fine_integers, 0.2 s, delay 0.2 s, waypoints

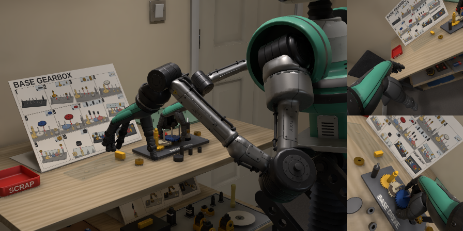R 537 8 43, -1 0 -100, 97 24 -1, 42, tips 15 8 124, 15 86 126, 7 43 74, -10 41 66, -22 39 60. L 315 456 174, 0 0 -100, -100 0 0, 96, tips 15 12 123, 21 -106 124, 4 -106 125, -13 -107 122, -28 -104 102. Base. Camera -414 1284 580, 57 -77 -28, -80 -59 0
53687,790,4316,-19302,-24683,85,4151,1463,784,12440,1483,8558,12559,662,4310,7439,-970,4054,6579,-2156,3939,5952,31503,45590,17391,22208,-22211,-1,9600,1504,1199,12309,2110,-10565,12424,400,-10619,12530,-1255,-10691,12154,-2816,-10437,10222,0,0,0

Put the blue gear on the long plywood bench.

53674,806,4356,-19372,-24769,-32,3350,1473,1405,12441,1485,7865,12559,562,4410,7439,-974,4041,6562,-2128,3849,5897,31478,45614,17419,22209,-22212,2,9600,1504,1198,12309,2110,-10565,12424,400,-10619,12530,-1255,-10691,12154,-2816,-10437,10222,24,-13,4
